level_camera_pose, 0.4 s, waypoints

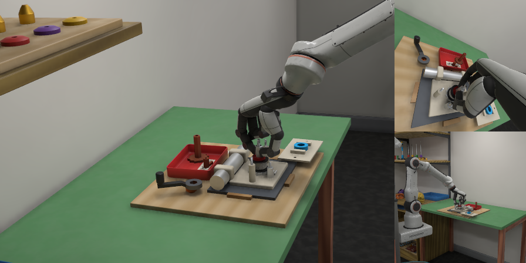R 119 583 1413, -2 100 3, -62 -3 78, 3, tips 25 48 154, 27 80 157, 9 64 89, -15 61 79, -31 59 72. Base. Camera 659, -2 34 94, 100 6 0
R530646603498600503438497578003t500500500i500500500m500500500r500500500l500500500 B500500500

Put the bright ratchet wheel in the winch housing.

R530646603498600502438497578008t500497500i500504500m500499500l501500500
